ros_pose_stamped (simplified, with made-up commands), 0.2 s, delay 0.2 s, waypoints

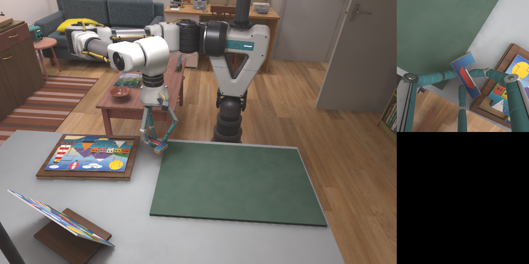R 447 -217 74, 1 1 -100, 17 -99 -1, 28, tips 0 -20 199, 19 10 200, -17 9 199. Base. Camera 1127 24 615, -81 -13 -58, -18 98 4
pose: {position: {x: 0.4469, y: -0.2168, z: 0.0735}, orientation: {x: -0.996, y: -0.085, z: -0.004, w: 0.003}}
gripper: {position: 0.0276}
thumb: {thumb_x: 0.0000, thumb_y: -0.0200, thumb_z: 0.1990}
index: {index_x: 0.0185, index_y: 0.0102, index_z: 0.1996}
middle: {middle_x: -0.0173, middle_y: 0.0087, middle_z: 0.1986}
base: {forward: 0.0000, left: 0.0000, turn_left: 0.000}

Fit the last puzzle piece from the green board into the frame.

pose: {position: {x: 0.4073, y: -0.3354, z: 0.0644}, orientation: {x: -0.951, y: -0.310, z: 0.002, w: 0.001}}
gripper: {position: 0.0131}
thumb: {thumb_x: 0.0000, thumb_y: -0.0199, thumb_z: 0.1992}
index: {index_x: 0.0135, index_y: 0.0078, index_z: 0.1978}
middle: {middle_x: -0.0143, middle_y: 0.0097, middle_z: 0.1986}
base: {forward: 0.0000, left: 0.0003, turn_left: 0.000}
